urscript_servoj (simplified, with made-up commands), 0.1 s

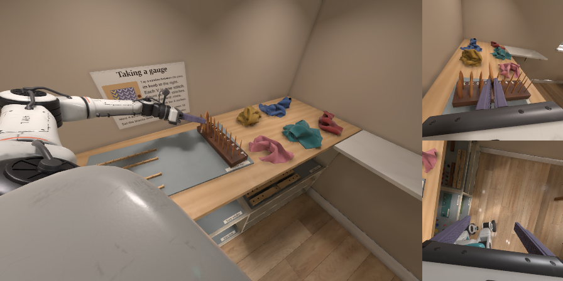R joints 6 114 34 134 -50 91 -109, 274 -280 331, 15 4 -99, -29 -95 -8, 128. L joints 45 90 -68 82 -6 38 -78, 537 482 161, 77 -50 -40, -39 -86 32, 8. Torso joints 388. Base. Head 42 41. Camera 132 57 545, 56 51 -66, 67 -74 0
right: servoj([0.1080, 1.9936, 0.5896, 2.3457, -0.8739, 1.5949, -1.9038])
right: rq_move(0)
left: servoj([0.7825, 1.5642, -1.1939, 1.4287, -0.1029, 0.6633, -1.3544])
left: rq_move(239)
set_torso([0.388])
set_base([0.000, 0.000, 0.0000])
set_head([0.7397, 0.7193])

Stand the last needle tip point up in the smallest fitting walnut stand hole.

left: servoj([0.7394, 1.5201, -1.2069, 1.4009, 0.1235, 0.6701, -1.6892])
left: rq_move(255)
set_base([0.000, 0.000, -0.0003])
set_head([0.7377, 0.7196])
